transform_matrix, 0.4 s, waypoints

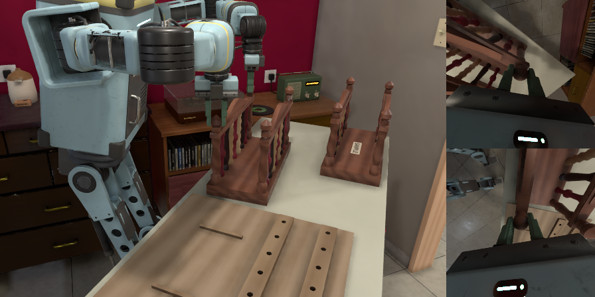R 327 -176 227, 0 0 -100, 100 7 0, 28. L 429 165 229, 0 0 -100, 0 100 0, 28. Base. Camera 373 -1125 585, -3 91 -42, 100 3 2
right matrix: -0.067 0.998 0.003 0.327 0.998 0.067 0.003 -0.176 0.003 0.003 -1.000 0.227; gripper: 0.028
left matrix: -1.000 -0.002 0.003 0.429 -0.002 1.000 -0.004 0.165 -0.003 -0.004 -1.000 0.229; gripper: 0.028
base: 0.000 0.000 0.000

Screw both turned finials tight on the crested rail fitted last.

right matrix: -0.065 0.998 0.001 0.327 0.998 0.065 0.001 -0.177 0.001 0.001 -1.000 0.225; gripper: 0.000
left matrix: -0.633 0.774 0.004 0.431 0.774 0.633 0.003 0.166 0.000 0.005 -1.000 0.225; gripper: 0.000
